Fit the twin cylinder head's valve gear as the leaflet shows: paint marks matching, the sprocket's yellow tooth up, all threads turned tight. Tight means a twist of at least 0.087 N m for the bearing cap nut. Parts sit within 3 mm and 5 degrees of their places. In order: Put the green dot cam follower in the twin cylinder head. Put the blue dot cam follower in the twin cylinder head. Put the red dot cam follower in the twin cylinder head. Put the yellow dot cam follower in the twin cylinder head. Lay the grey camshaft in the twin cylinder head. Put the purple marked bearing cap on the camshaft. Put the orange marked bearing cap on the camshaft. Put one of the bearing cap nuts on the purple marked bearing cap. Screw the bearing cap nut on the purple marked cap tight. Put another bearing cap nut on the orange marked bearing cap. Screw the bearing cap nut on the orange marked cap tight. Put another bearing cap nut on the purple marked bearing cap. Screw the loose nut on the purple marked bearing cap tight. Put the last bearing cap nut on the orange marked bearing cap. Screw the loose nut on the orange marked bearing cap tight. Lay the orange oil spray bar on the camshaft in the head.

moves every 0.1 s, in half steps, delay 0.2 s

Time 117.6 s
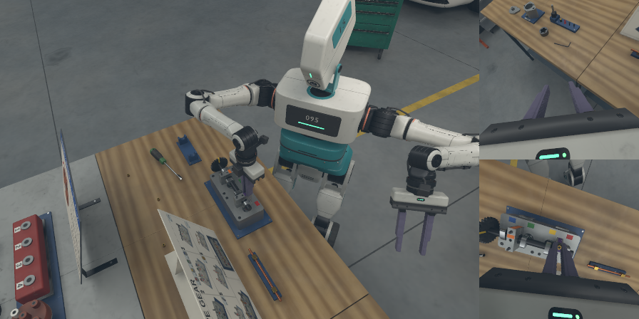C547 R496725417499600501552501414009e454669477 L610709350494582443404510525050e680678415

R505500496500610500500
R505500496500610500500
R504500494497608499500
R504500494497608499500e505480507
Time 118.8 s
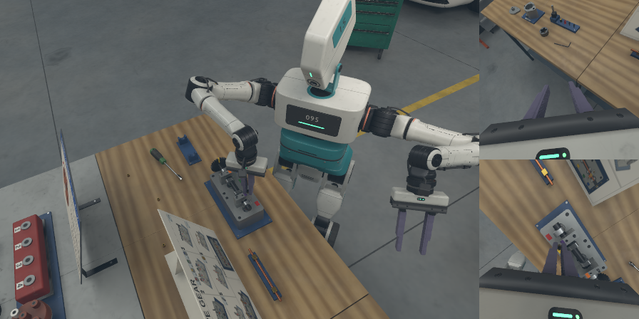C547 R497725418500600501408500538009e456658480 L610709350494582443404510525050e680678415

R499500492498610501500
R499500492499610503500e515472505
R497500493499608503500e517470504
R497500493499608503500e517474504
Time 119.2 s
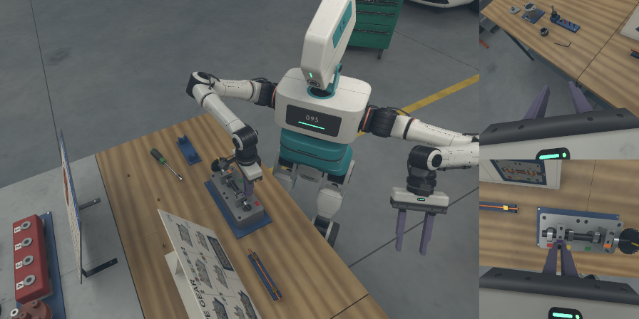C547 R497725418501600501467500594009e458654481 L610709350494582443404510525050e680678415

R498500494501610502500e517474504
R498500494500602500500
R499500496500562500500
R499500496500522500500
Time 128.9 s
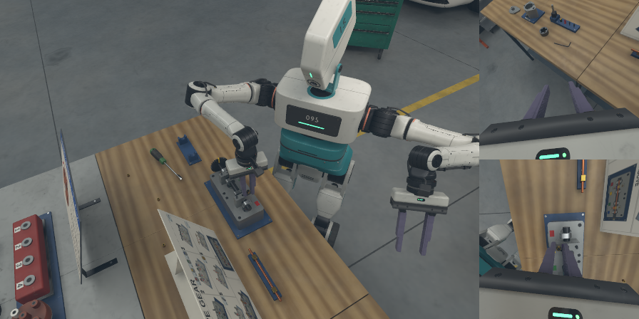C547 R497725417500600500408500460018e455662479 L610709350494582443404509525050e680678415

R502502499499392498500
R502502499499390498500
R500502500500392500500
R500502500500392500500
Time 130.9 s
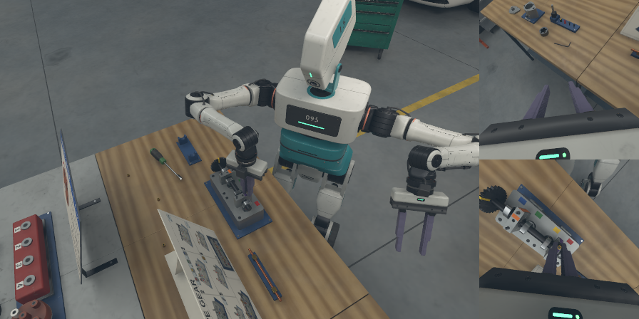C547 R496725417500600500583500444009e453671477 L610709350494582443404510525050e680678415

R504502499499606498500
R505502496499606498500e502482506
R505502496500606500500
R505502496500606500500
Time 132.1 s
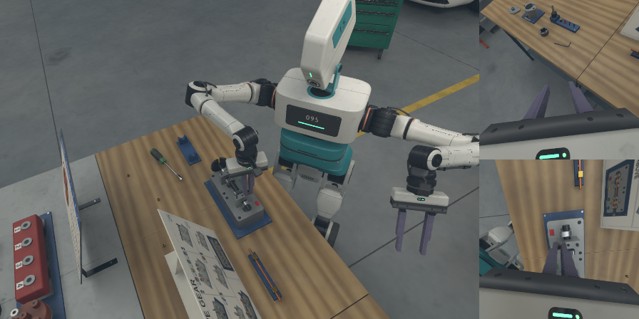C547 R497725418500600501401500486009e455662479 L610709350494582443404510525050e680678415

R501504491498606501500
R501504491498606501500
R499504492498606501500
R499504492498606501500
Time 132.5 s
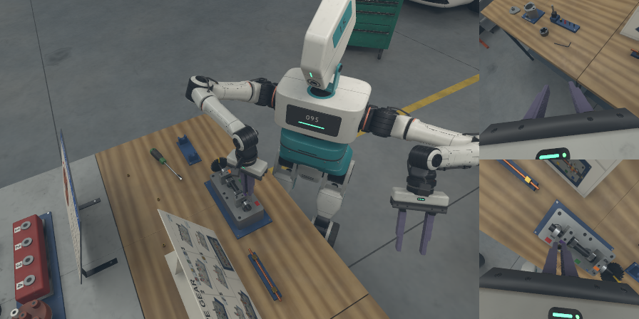C547 R497725418500600501421500561009e457658480 L610709350494582443404510525050e680678415

R500504494500608500500e513474506
R500504494500608500500
R500504494501606502500
R498504494500600500500
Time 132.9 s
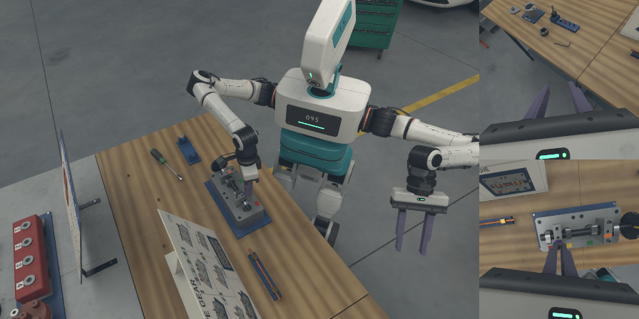C547 R497725418501600500489500599009e458653482 L610709350494582443404510525050e680678415

R498504494500564500500
hold
hold
hold
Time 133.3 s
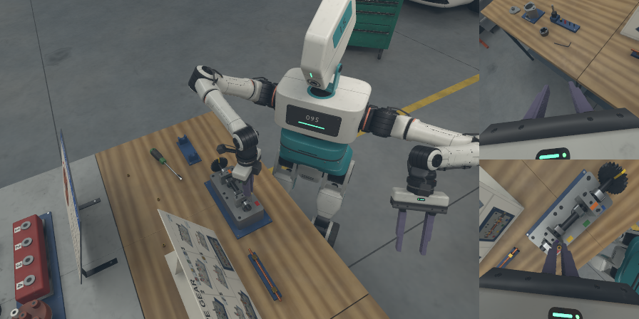C547 R497725417500600501544499590010e461649482 L610709350494582443404509525050e680678415

R499504496498502501515
hold
hold
hold
hold
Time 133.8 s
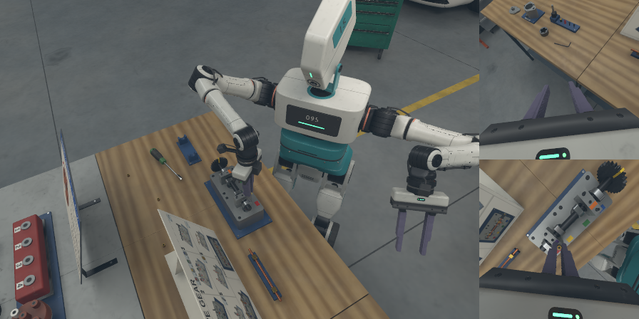C547 R497725417500600500544500590010e461649482 L610709350494582443404509525050e680678415

hold
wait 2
R499488498
R495470498
R482458503499492498500
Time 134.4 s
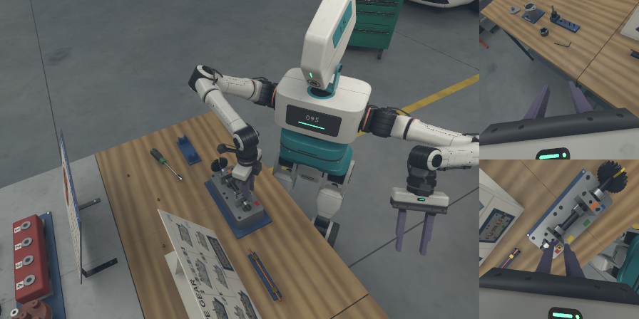C547 R497725417500600500544500590025e461649482 L610709350494582443404509525050e680678415

R460458507500482500516
R431474511500472500500
R411492512500462500500
R401502514500458500500
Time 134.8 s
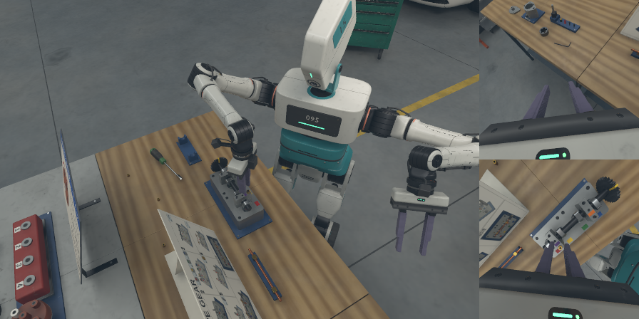C547 R492717418500600500538500592025e460648486 L610709350494582443404509525050e680678415

R401504516500458500500e468524535
R401512516501458502500e472524532
R402520513501456502500e474528527
R405530515500456500500
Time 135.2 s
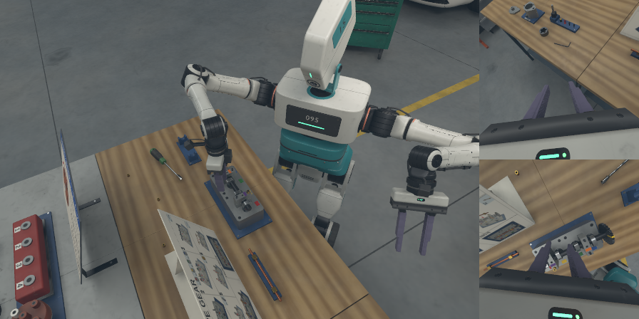C547 R471717421501600500508500600041e452654494 L610709350494582443404509525050e680678415

R407536514498456501500
R409538513499456503500
R409540513501458502500
R409542513500458500500
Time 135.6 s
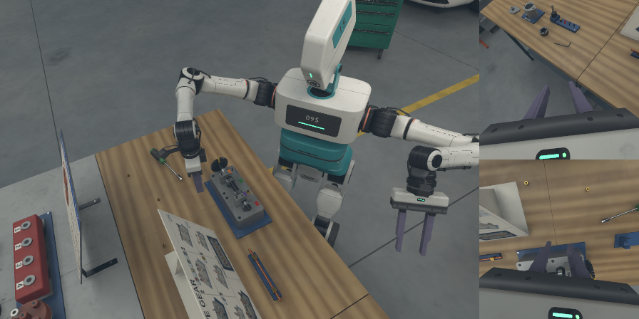C547 R450723425501600500475500597041e446661500 L610709350493582443404509525050e680678415

R409542515498456501500
R411540514499456503500
R411540512499456503500
R411542512498458501500e498518488
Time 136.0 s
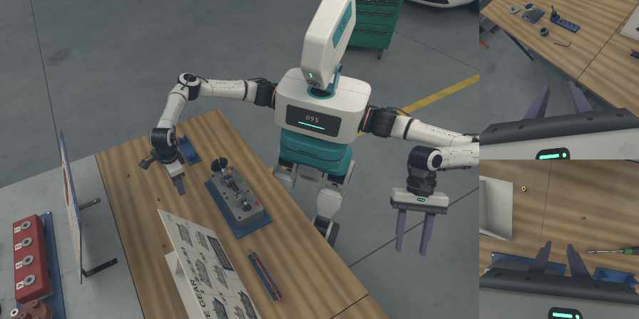C547 R429732428501600500444501583041e443668502 L610709350494582443404509525050e680678415

R415544513498460501500e499518481
R439546508499468503500e498526484
R465544503499478503500
R483526500499488503500
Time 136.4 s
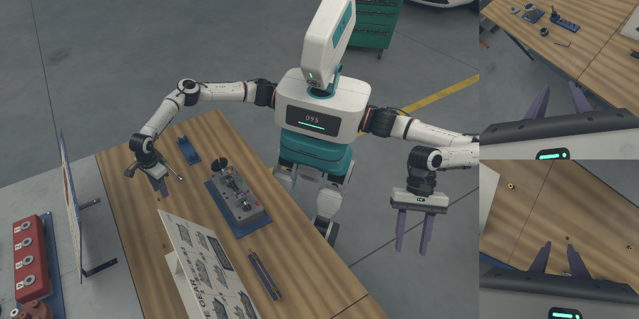C547 R410741432502600500421501561041e442673499 L610709350494582443404509525050e680678415

R496508500
hold
hold
R501504502500480500500
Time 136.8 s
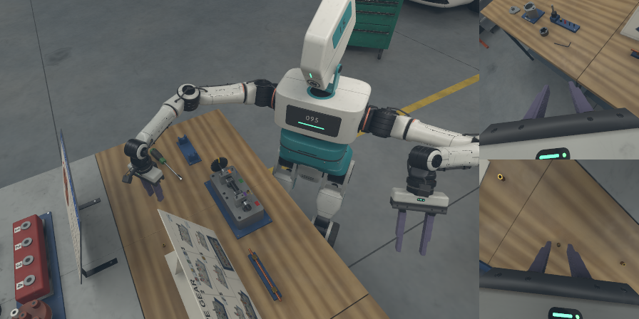C547 R405748433501600500415501552041e441677498 L610709350494582443404509525050e680678415

R503508503500460500500
R503512503500456500500
R503516503501462502500
R503524501500478500500
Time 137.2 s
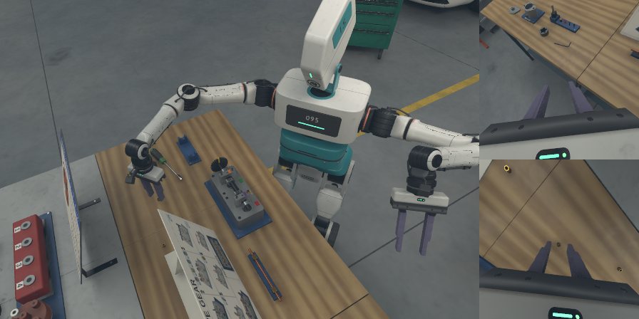C547 R405749433500600500408500539041e441677499 L610709350494582443404509525050e680678415

R501528502
R500518500
R500506500
hold
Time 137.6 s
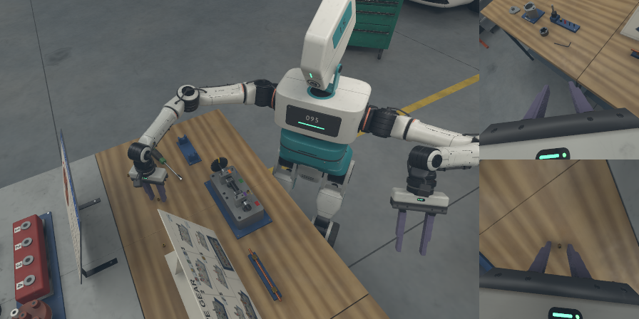C547 R406753433500600500402500521041e441680500 L610709350494582443404509525050e680678415

hold
R500500500500500500460
R500500500501500502460
R500500500501500502460
hold
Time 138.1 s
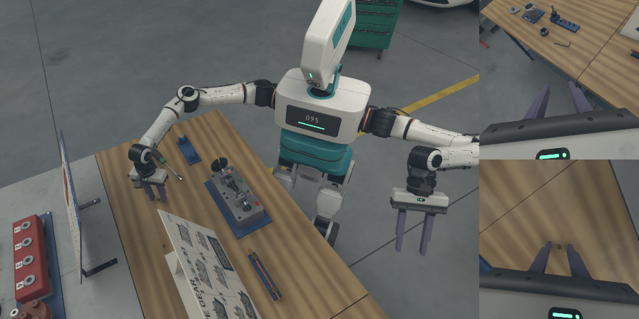C547 R406754433500600500402500521041e441680500 L610709350494582443404510525050e680678415

hold
R500500500499500498479
hold
hold
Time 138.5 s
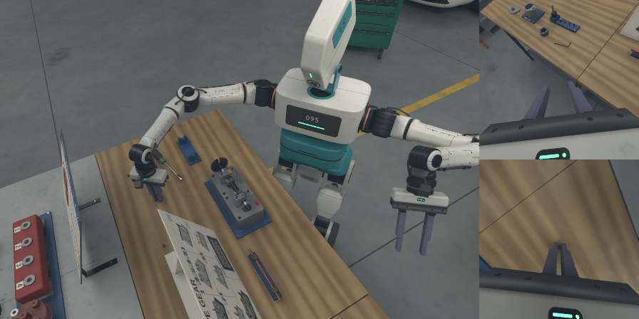C547 R406754433500600500402500521009e441680500 L610709350494582443404510525050e680678415

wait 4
R500482500500498500500
R503462501500494500500
R513446501501478502500
R527440503502462499500
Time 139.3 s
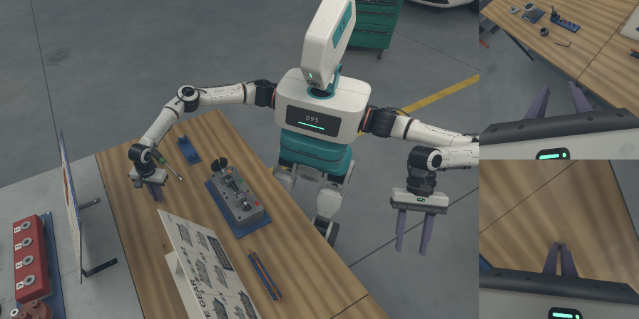C547 R406753433500600500402500521009e441679500 L610709350494582443404510525050e680678415

R538450505502450499500
R544466505502440499500
R547474506502436499500e499486520
R549476505499438498500e499484520
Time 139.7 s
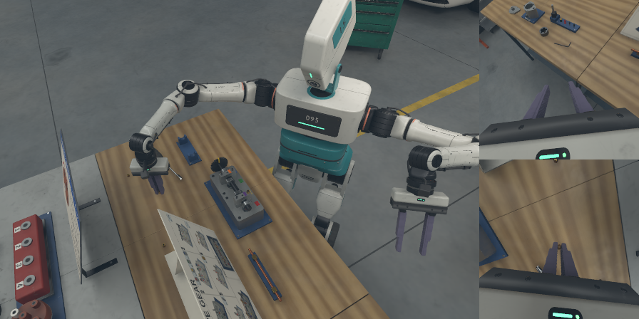C547 R411741434500600500400500494009e441675503 L610709350494582443404509525050e680678415

R551476504499438498500
R550476507501436497500
R549476505502436499500
R551476504502438499500
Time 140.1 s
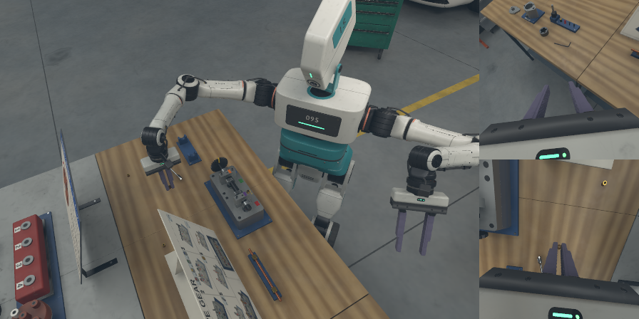C547 R422735435499600500415499447009e440672508 L610709350494582443404510525050e680678415

R551476504501438497500
R549478505501436497500
R549478505500436500500
R551476504500438500500e503486503
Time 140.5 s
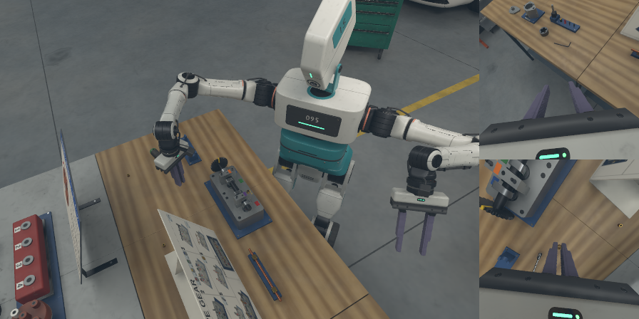C547 R433730436499600500450500413009e440671510 L610709350494582443404509525050e680678415

R552476506501438497500
R549476505501436497500
R549476505501436497500
R549476505502438499500
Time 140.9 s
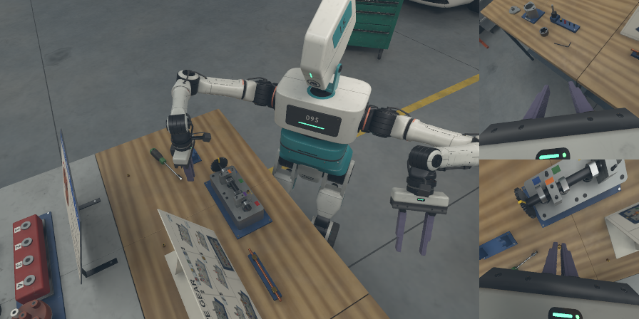C547 R445725437499600500498500400009e441669510 L610709350494582443404509525050e680678415

R549476505500438500500
R551476504500436500500e506486493
R551476504499436498500e507484491
R549478505501438497500e505488492
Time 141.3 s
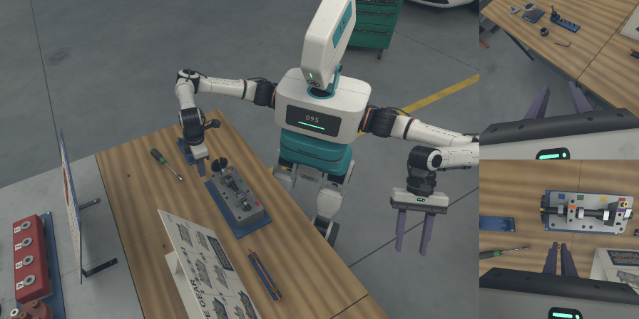C547 R456719438499600501546501411009e441667509 L610709350494582443404510525050e680678415

R549484505502438499500
R547496506500440500500
R536520504499450498500
R520538503501464497500
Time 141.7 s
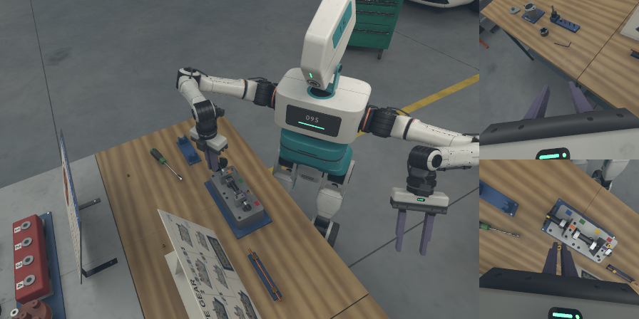C547 R467714438499600501582501443009e443664507 L610709350494582443404510525050e680678415

R509530501502482499500
R503510501500496500500
hold
hold
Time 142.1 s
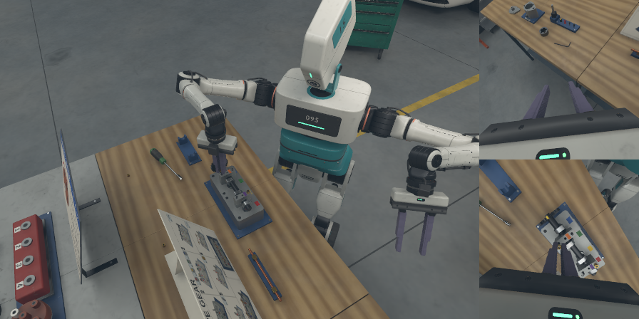C547 R472720439500600501595501469009e442667506 L610709350494582443404510525050e680678415

R498504501
R496510501
R498518501
R500520500
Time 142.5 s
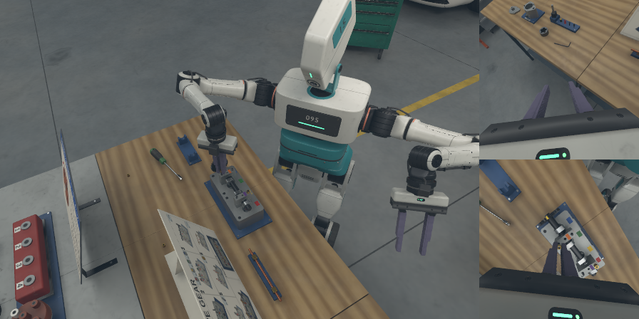C547 R472720439500600501595500469009e442667506 L610709350494582443404509525050e680678415

R500512500
hold
hold
R501500502500544500500e503488503
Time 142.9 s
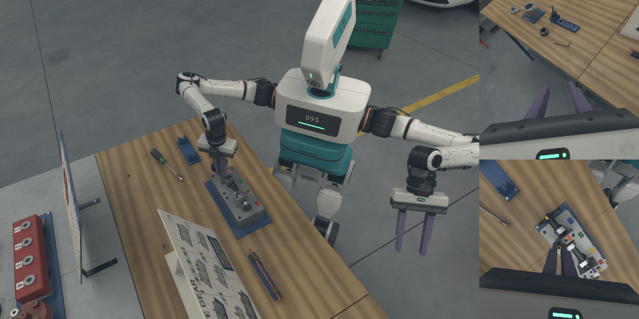C547 R472724439500600501595500469009e441669506 L610709350494582443404509525050e680678415

R501500502500590500500
R501500502501604502500
R501500502501604502500
R500500500500604500500e503488503
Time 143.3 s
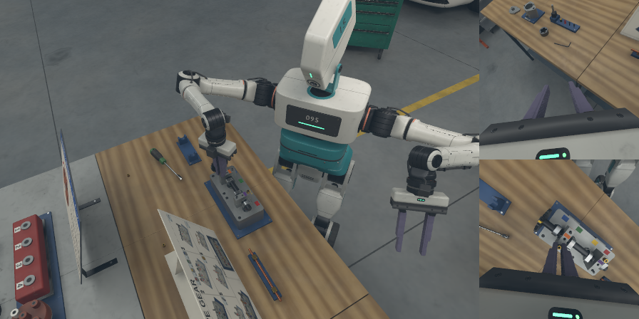C547 R472724439500600500579500439009e442667507 L610709350494582443404509525050e680678415

R500500500500604500500
R502500499500604500500
R502500499500604500500e505486502
R502500499500606500500
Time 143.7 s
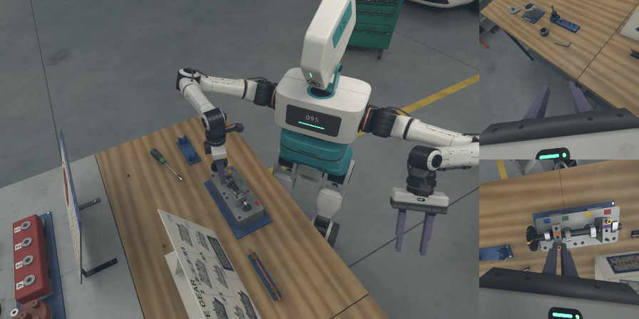C547 R472724439500600500510501401009e442665508 L610709350494582443404510525050e680678415

R502500499500606500500
R502500499500604500500e505486502
R501500497500604500500
R501500497500604500500
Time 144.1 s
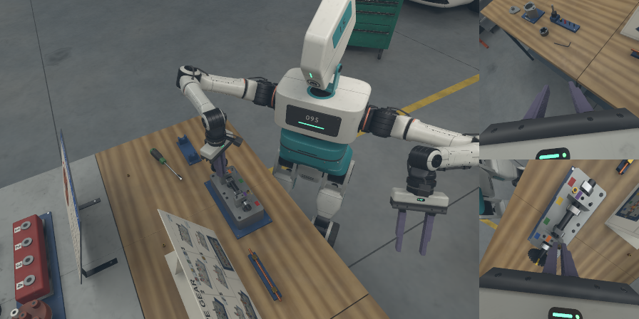C547 R472724440500600501435500424009e443663508 L610709350494582443404510525050e680678415

R501500497499604503500e506484504
R499500498499604503500
R499500498498606501500
R499500498500606500500e508484503
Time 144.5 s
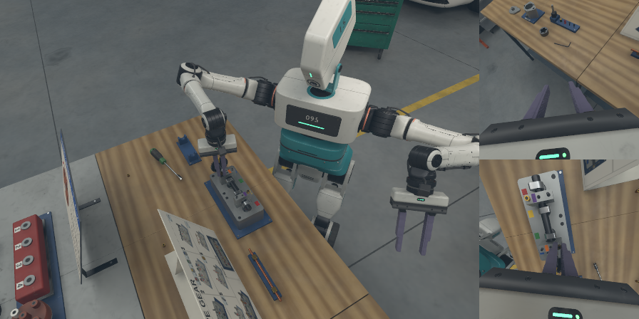C547 R472724440500600501400500495009e444660509 L610709350494582443404510525050e680678415

R499500498500604500500
R499500498499604503500
R499500498499604503500e509480501
R497500499501604502500
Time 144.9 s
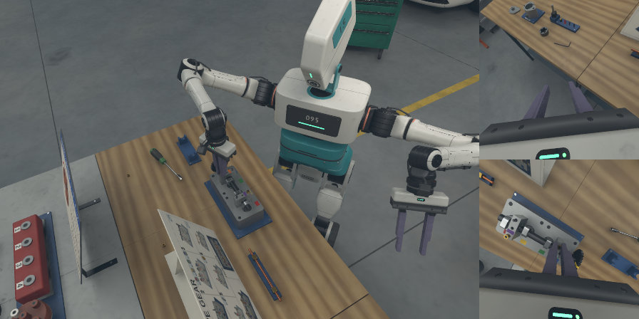C547 R472724440500600501428500569009e446656510 L610709350494582443404509525050e680678415

R497500499501606502500
R497500499501606502500e502498499
R497500499501604502500
R497500499500604500500
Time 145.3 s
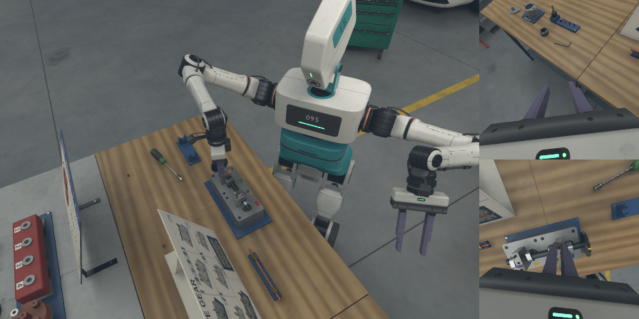C547 R472724440500600501500499600009e448653510 L610709350494582443404509525050e680678415

R498500501501598502500
R498500501501560502500
hold
R498500501500502500500
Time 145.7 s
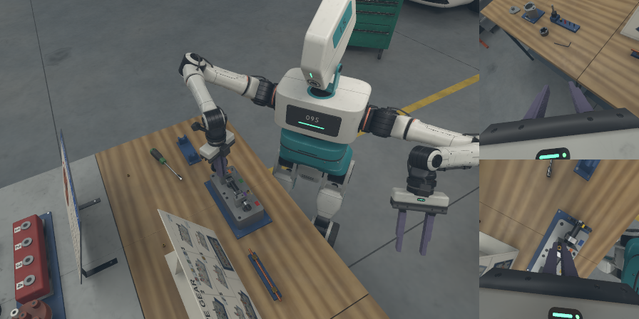C547 R472724439500600500571500570009e448651510 L610709350494582443404509525050e680678415

hold
R498500501500500500510
R498500501500500500509
hold
hold
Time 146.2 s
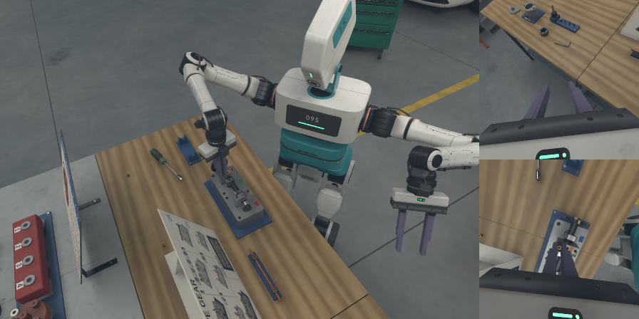C547 R472724439500600500577500564009e449651510 L610709350494582443404509525050e680678415

R500500500500492500500
R500500500500452500500
R500500500500412500500e493512498
R500500500500396500500
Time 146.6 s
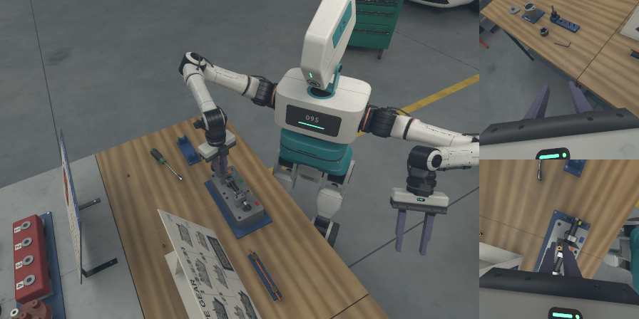C547 R472724439500600500572500569018e449651510 L610709350494582443404509525050e680678415

R502500499500392500500
R501502502500392500500
R500500500500392500500e494514500
R500500500500392500500
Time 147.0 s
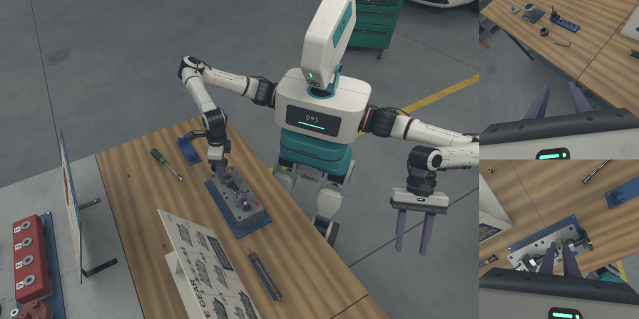C547 R472724439500600500500500600018e447655510 L610709350494582443404509525050e680678415

R500500500500392500500
R500500500499392498500e493514498
R501500502501392497500
R500500500500392500500
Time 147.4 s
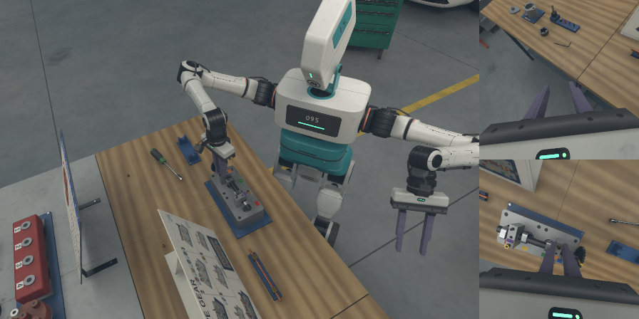C547 R472724439499600500426499567018e445659509 L610709350494582443404509525050e680678415

R500500500500392500500e497510497
R500500500500392500500
R500500500500392500500
R500502500502392499500
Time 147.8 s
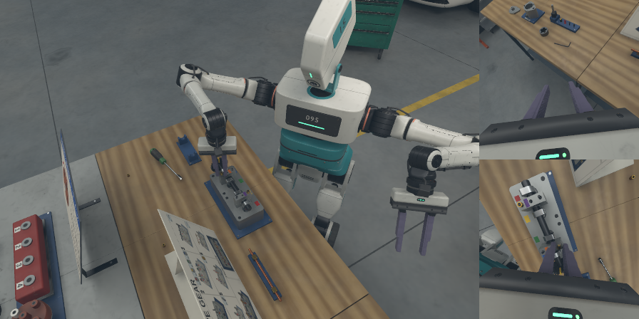C547 R472724440500600501401500490018e444661509 L610709350494582443404510525050e680678415

R498500501501392497500e497508499
R500500500499392498500
R500500500500392500500
R501500502500392500500
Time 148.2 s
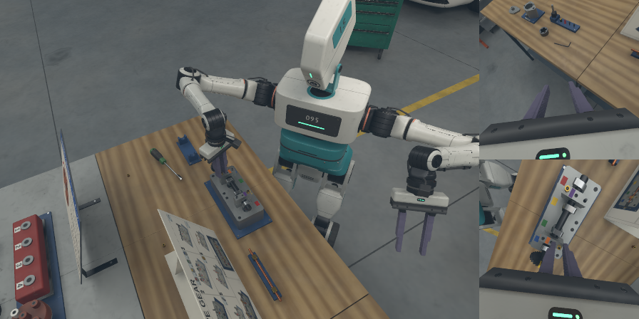C547 R472724440500600501441500419018e443664508 L610709350494582443404509525050e680678415

R500500500500392500500e497508499
R500500500500392500500
R500500500500392500500
R500502500502392499500e499506496
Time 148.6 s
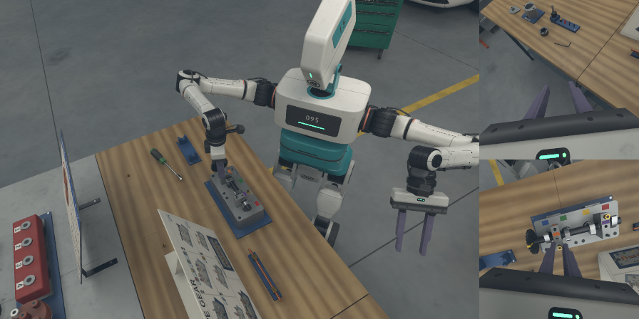C547 R472724440499600500520500402018e442667508 L610709350494582443404509525050e680678415

R500500500502400499500
R500498500500440500500
R500500500500480500500
hold
